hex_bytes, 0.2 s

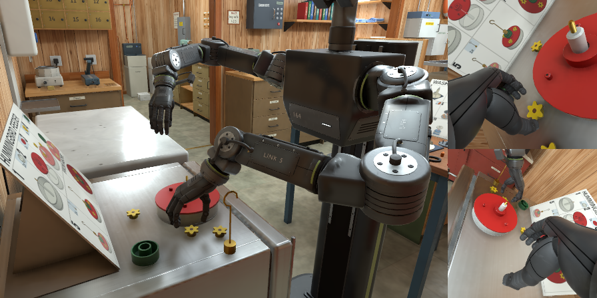R -164 272 909, -1 100 0, -2 0 -100, 60, tips 13 3 104, 17 76 105, 3 76 105, -11 75 102, -23 76 91. L -72 400 624, 0 100 0, 100 0 9, 44, tips 12 -11 104, 18 -68 105, 3 -68 105, -10 -69 102, -23 -70 92. Base. Camera 443, 0 35 94, 100 -1 0

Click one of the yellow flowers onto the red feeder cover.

80180480080080080040980080080080080080080080080080080080080080080080080089B80080080072A800800800800800800800800800800800800800800800800800800
